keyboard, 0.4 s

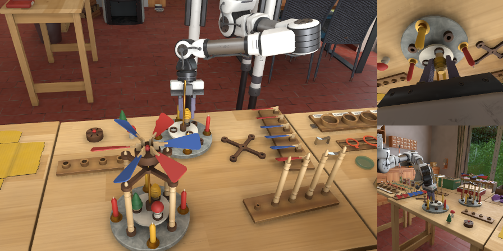R 22 619 899, 4 94 -34, 100 -1 10, 29. Base. Camera 703, 3 59 80, 100 -5 0

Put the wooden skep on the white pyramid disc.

> f2 s1 x5
